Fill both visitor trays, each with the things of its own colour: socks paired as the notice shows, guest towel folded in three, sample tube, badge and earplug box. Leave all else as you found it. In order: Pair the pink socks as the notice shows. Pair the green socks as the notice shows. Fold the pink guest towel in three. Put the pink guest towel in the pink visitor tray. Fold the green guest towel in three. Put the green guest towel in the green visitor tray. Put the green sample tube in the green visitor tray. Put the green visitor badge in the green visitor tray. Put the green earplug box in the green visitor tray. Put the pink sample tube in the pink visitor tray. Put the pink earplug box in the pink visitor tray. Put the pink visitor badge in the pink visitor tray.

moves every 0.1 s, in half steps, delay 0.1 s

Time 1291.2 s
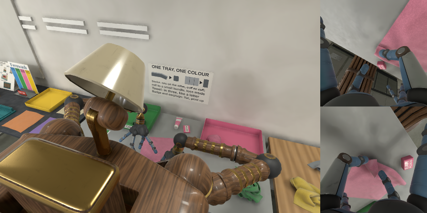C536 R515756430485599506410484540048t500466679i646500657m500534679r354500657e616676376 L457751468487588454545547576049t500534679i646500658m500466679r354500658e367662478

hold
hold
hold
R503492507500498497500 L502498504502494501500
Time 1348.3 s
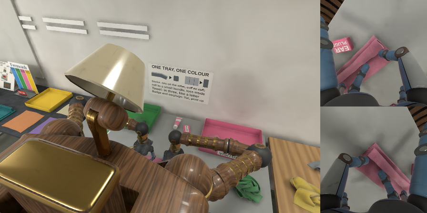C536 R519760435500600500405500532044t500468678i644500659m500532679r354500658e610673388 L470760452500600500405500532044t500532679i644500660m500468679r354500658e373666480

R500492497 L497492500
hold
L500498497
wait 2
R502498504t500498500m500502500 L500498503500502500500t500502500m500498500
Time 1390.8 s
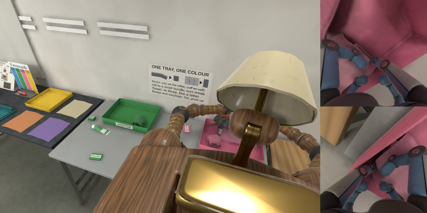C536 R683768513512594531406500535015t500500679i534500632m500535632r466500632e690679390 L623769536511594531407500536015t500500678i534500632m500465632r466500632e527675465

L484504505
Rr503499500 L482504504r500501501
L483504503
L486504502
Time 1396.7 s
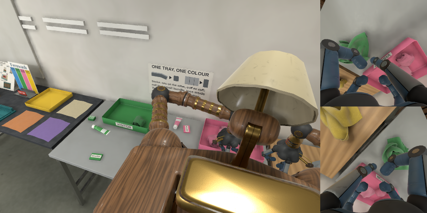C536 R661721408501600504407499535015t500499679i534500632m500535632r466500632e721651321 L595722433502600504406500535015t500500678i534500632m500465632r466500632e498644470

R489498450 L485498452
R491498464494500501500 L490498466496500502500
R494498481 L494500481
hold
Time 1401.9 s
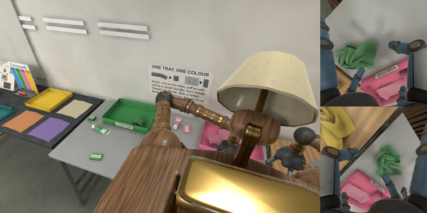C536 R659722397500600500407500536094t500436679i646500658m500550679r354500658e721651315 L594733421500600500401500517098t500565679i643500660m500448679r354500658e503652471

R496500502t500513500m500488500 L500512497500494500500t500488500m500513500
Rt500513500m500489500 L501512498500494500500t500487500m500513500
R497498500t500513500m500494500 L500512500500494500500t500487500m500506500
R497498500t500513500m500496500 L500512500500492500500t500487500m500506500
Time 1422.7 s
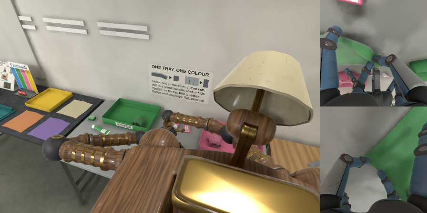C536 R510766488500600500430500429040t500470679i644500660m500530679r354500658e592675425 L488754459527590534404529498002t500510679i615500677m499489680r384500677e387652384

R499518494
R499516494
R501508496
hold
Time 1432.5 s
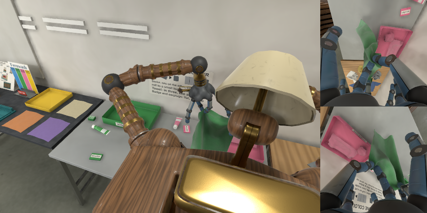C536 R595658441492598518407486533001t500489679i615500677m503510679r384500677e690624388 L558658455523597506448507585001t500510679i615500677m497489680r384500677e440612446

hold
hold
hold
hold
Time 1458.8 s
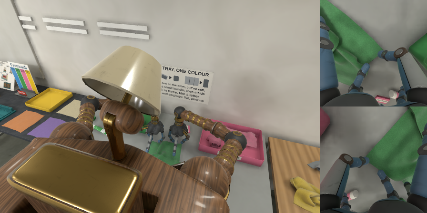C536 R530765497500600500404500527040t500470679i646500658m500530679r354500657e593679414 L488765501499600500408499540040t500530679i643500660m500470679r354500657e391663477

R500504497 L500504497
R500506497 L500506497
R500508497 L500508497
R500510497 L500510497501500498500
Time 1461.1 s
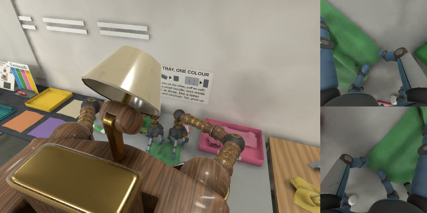C536 R530771497500600500404500527039t500471679i646500658m500530679r354500657e592683414 L488771501500600500408500540039t500529679i643500660m500471679r354500657e391668477

Lt500501500
Rt500499501
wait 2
Rt500505500m500496500 Lt500496500i503500497m500504500
R500502497
Rt500505500m500496500 Lm500504500
Rt500505500m500496500 Lt500496500m500504500
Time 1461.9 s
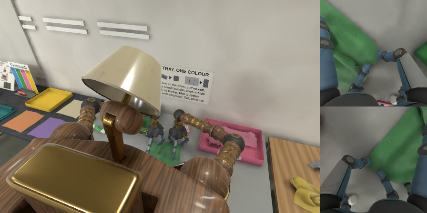C536 R530771497500600500404500527031t500475679i646500658m500526678r354500657e592683414 L488771501500600500408500540033t500526678i643500661m500474678r354500657e391668477

Rt500505500m500496500 Lm500504501
Rt500505500 Lt500497501m500504501
Rt500504500m500496500 L500504497t500497501m500504501
Rt500504500 Lt500496500m500505500
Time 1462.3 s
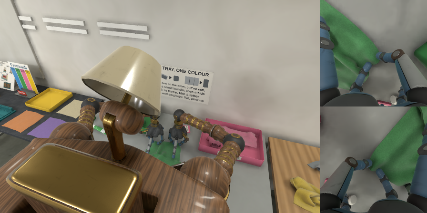C536 R530771497500600500404500527021t500481679i646500658m500522678r354500657e592683414 L488771501500600500408500540024t500522679i642500661m500479679r354500657e391668477

Rt500504501m500496501 L498502499t500495500m500505500
Rt500504500 Lt500496500m500505500
Rt500505500m500496500 Lt500496500m500504500
R501504498t500505500m500494500 Lt500495500m500505500
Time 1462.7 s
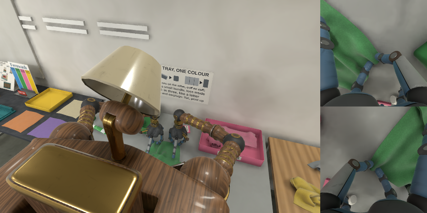C536 R530771497500600500404500527012t500486679i646500658m500519679r354500657e592683414 L488771501500600500408500540015t500518679i642500661m500483679r354500657e391668477

Rt500505500 Lt500498499m500502499
Rt500505500m500496500 Lt500492496i502500498m500511494r502500502
Rt500505500m500494500 Lt500486492i498500502m500520488r506500505
Rt500506500m500499499 Lt500482490i494500505m500525485r510500508
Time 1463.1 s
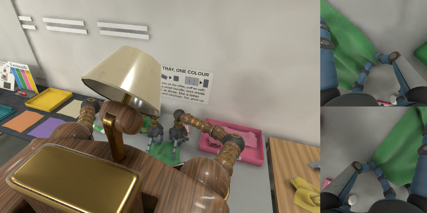C536 R530771497500600500404500527004t500491680i646500658m500515679r354500657e592683414 L487771501500600500408500540013t500517679i642500661m500484679r355500658e391668477

Rt500507496i498500502m500490495r501500501 Li492500506
R501504496t500514492i494500505m500480489r505500504 Lt500484491i492500506r508500506
R500504497t500518488i493500506m500472483r508500507 Lt500488493i493500505r508500506
Rt500518489i492500506m500473484r508500507 Li493500504r508500505
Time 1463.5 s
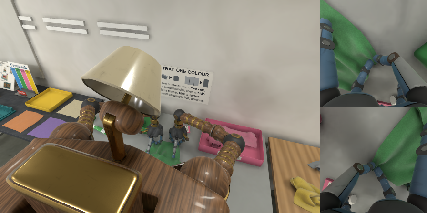C536 R530771497500600500404500527002t500493680i643500660m500515680r357500660e592683414 L487772501500600500408500540003t500512677i634500668m503490677r365500666e391668477

Ri492500506r508500506 Li494500504r508500505
Ri492500506r508500506 L501502498i495500503r507500505
Ri492500505r508500505 Li494500503r508500505
Ri492500505r508500505 Li496500502r505500503
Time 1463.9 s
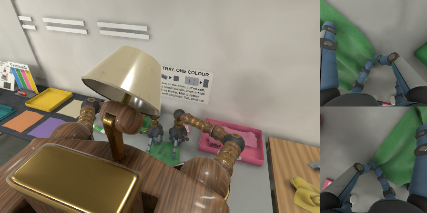C536 R530771497500600500404500527001t500493680i634500667m500514680r366500667e592683414 L487772501500600500408500540003t500512677i627500672m503490677r373500672e391668477

Ri492500505r508500505 Li496500502r499500499
Ri492500505r508500505 Li496500502r499500499
Ri491500505r507500504 L500504497r501500500
Li496500502
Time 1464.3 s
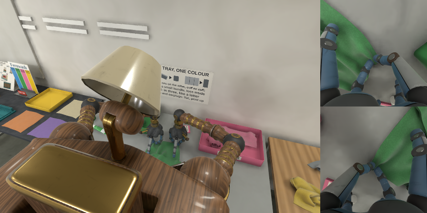C536 R530771497500600500404500527001t500493680i624500673m500514680r376500673e592683414 L487772501500600500408500540003t500512677i621500675m503490677r376500674e391668477

L501502498i497500501r503500501
Ri497500501r503500501 Lr504500502
Ri497500501 Li498500501
Ri497500501r503500501 Li498500501r504500502
Rr503500501
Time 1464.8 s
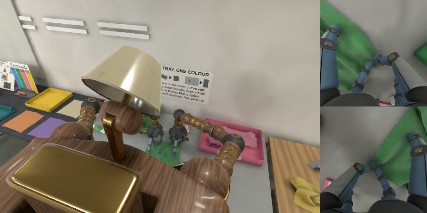C536 R530771497500600500404500527001t500493680i617500676m500514680r381500676e592683414 L488772501500600500408500540003t500512677i618500676m503490677r381500676e391668477

Rr503500501
hold
Lr501500500
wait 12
R502494497 L500492497
R505484494 L498480499500496500500
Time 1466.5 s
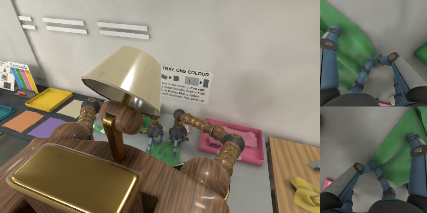C536 R530771497500600500404500527001t500493680i616500677m500514680r384500677e592683414 L488772501500600500408500540003t500512677i617500677m503490677r384500677e391668477

R506470492 L496466499500494500500i499500500
R506456492 L496454499500492500500
R507446490 L496444499500490500500e494474501
R509440491 L497436498500490500500e496464502
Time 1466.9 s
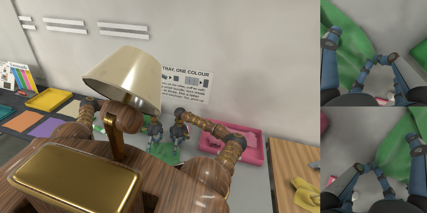C536 R531765496500600500404500527001t500493680i616500677m500514680r384500677e594680413 L487765501500600500407500536003t500512677i615500677m503490677r384500677e389665477

R509438491500502500500e509466501 L498434499501494498500e496464505
R509436491501502498500 L500434500
R510434493502502497500 L503434500503500500500
R509436494503504500500 L504434501503500500500
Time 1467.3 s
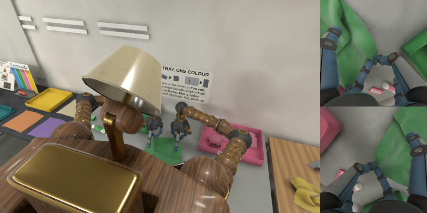C536 R533751494500600501404500528001t500493680i616500677m500514680r384500677e598672412 L486751502501600501405501532003t500512677i615500677m503490677r384500677e387656477

R509436494503504500500 L508434503504502498500e504466501
R509434494504502498500 L509434504e509464501
R507434493504502498500 L511434505503502500500e507466500
R510434493504504498500e510464497 L511434505506502499500e507468500
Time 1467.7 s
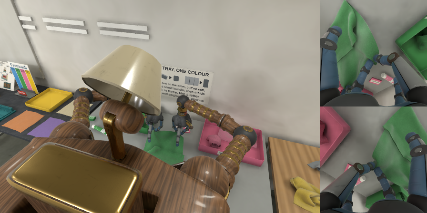C536 R535737493502600504405500530001t500493680i616500677m500514680r384500677e601665411 L488736503502600504405501532003t500512677i615500677m503490677r384500677e386648476

R509434494503504500500e507462497 L511434508506502499500e510470500
R506434495503502500500 L510434507504502498500e510472500
R506434495504502498500 L511434508504502498500e508470499
R506434495504504498500 L509436509504502498500e513470499
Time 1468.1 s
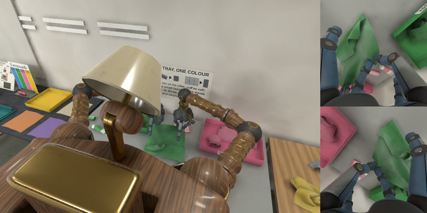C536 R536722492503600507405500532001t500493680i616500677m500514680r384500677e604657409 L490722505503600507406501534003t500512677i615500677m503490677r384500677e386640476

R505436496503502500500 L509436509504502501500e511472498
R506434499504502498500 L507434510504502501500e511474498
R507434500504502498500 L509434509504502498500e510472497
R506432502503500500500 L507432510504500498500e512470497
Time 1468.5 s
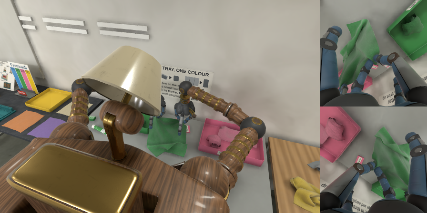C536 R538708492504599511406501534001t500493680i616500677m500514680r384500677e605649408 L492708508504599511406500535003t500512677i615500677m503490677r384500677e388633475

R506432505503500500500 L506432512e512472497
R509432509504500498500 L511432513504500498500e517472497
R508434513504500498500 L509434514506500499500e517474497
R509436514504502498500 L509436514e521476498
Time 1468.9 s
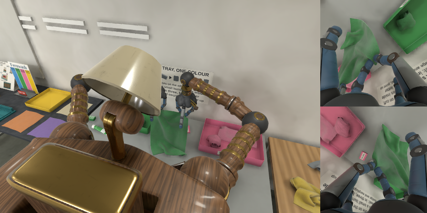C536 R540693494505599513406500534001t500493680i616500677m500514680r384500677e604640408 L494693511506599513407501536003t500512677i615500677m503490677r384500677e389625473

R511438515506502499500 L510438517504500498500e520476497
R510440517 L509438519506500499500e520478497
R509442519504500498500 L509442521506500499500e523480499
R509446521504500498500 L511446525504500498500e524484500
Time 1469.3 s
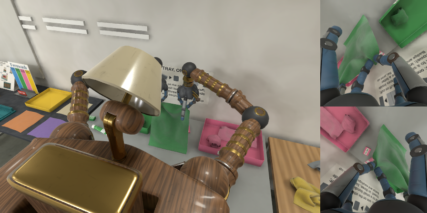C536 R542679498506599516406500535001t500493680i616500677m501514680r384500677e602633408 L496679515506598516407500536003t500512677i615500677m503490677r384500677e392619472

R511450530504502498500 L512452531504500498500e529486501
R513456537504502498500 L513456537506500499500
R515462538504500498500 L515462538
R515470533504500498500 L513470534504500498500
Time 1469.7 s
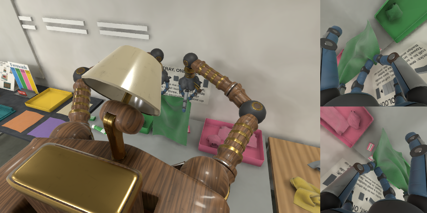C536 R544668505507598518407500536001t500493680i616500677m501514680r384500677e598627410 L499668523508598519407500536003t500512677i615500677m503490677r384500677e397614472

R513478527504500498500 L511478525
R507484517 L507484517
R503490507503500500500 L505490506
L501496498503498500500
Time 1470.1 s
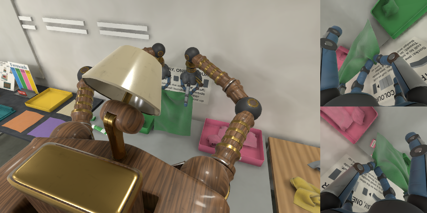C536 R547663512508598520406500535001t500493680i616500677m501514680r384500677e594625413 L501663530508598520407501536003t500512677i615500677m503490677r384500677e402614472

R501498496503500500500
hold
L500498497
hold
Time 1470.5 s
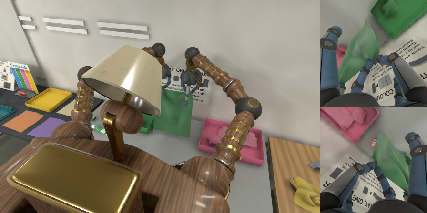C536 R547663512508597521406500535001t500493680i616500677m501514680r384500677e594625412 L502663530509597521406501535003t500512677i615500677m503490677r384500677e402614472

hold
hold
R500498497
hold
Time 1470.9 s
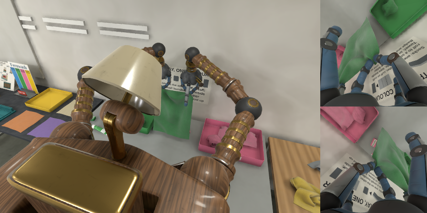C536 R547663513508597521407500535001t500493680i616500677m501514680r384500677e594625412 L502663530509597521406501535003t500512677i615500677m503490677r384500677e402614472

hold
hold
hold
hold
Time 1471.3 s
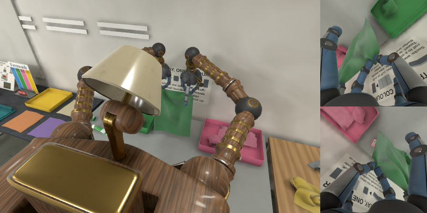C536 R547663513508597521407500535001t500493680i616500677m501514680r384500677e594625412 L502663530509597521406501535003t500512677i615500677m503490677r384500677e402614472

hold
hold
hold
hold
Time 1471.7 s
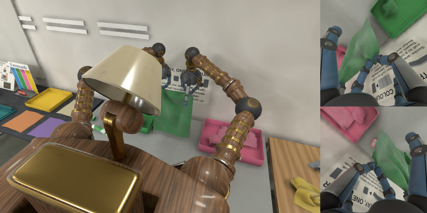C536 R547663513508597521407500535001t500493680i616500677m501514680r384500677e594625412 L502663530509597521406501535003t500512677i615500677m503490677r384500677e402614472

hold
hold
hold
hold
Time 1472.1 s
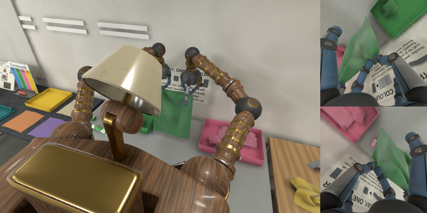C536 R547663513508597521407500535001t500493680i616500677m501514680r384500677e594625412 L502663530509597521406501535003t500512677i615500677m503490677r384500677e402614472

hold
hold
hold
hold
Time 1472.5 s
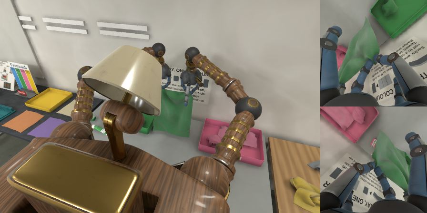C536 R547663513508597521407500535001t500493680i616500677m501514680r384500677e594625412 L502663530509597521406501535003t500512677i615500677m503490677r384500677e402614472

hold
hold
hold
hold
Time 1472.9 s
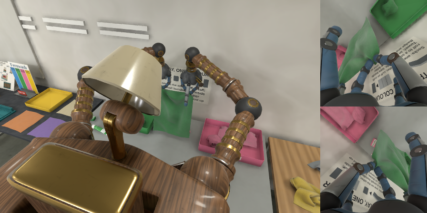C536 R547663513508597521407500535001t500493680i616500677m501514680r384500677e594625412 L502663530509597521406501535003t500512677i615500677m503490677r384500677e402614472

hold
R500504497 L501504496
R498512496 L499512494
R497520493 L497520493499502502500e505508504
